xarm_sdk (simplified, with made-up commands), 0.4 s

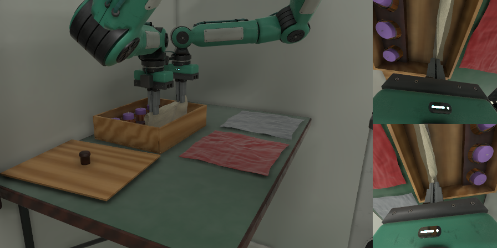R 537 -237 105, 0 0 -100, 99 10 0, 2. L 520 -71 104, -1 1 -100, -100 -9 1, 2. Base. Camera -95 666 371, 53 -79 -31, -83 -56 1
right.set_servo_cartesian([536.6, -237.1, 105.2, -180.0, 0.0, 95.8])
right.set_gripper_position(13)
left.set_servo_cartesian([519.7, -71.1, 104.2, 179.7, 0.5, -84.7])
left.set_gripper_position(14)
base.move(0.0, 0.0, 0.0)

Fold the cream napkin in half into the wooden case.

right.set_servo_cartesian([547.5, -235.8, 95.6, -180.1, 0.1, 95.8])
right.set_gripper_position(0)
left.set_servo_cartesian([530.1, -70.3, 95.1, 179.8, 0.5, -84.6])
left.set_gripper_position(0)
base.move(0.1, 0.2, 0.0)
